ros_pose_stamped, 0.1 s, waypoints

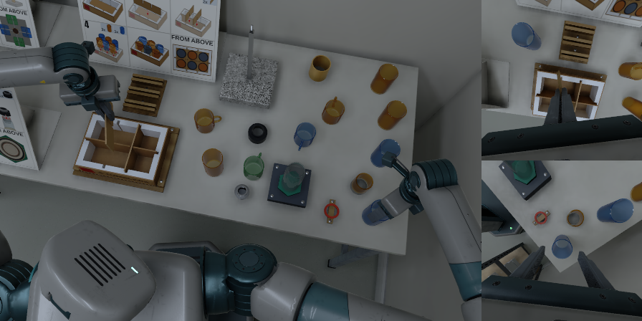R 237 -608 130, 0 0 -100, 51 -86 -1, 82. L 524 107 144, 1 -1 -100, 6 -100 1, 3. Base. Camera 35 -215 1150, 32 -3 -95, -5 -100 1
right_pose: {position: {x: 0.2373, y: -0.6076, z: 0.1302}, orientation: {x: -0.965, y: -0.264, z: 0.002, w: 0.002}}
right_gripper: {position: 0.0820}
left_pose: {position: {x: 0.5243, y: 0.1069, z: 0.1442}, orientation: {x: 0.999, y: 0.032, z: 0.003, w: 0.004}}
left_gripper: {position: 0.0026}
base: {forward: 0.0000, left: 0.0000, turn_left: 0.000}

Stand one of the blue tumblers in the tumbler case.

right_pose: {position: {x: 0.2380, y: -0.6068, z: 0.1307}, orientation: {x: -0.965, y: -0.263, z: 0.002, w: 0.002}}
left_pose: {position: {x: 0.5065, y: 0.1131, z: 0.1394}, orientation: {x: 1.000, y: -0.031, z: -0.001, w: 0.003}}
left_gripper: {position: 0.0000}
base: {forward: 0.0000, left: -0.0005, turn_left: 0.000}
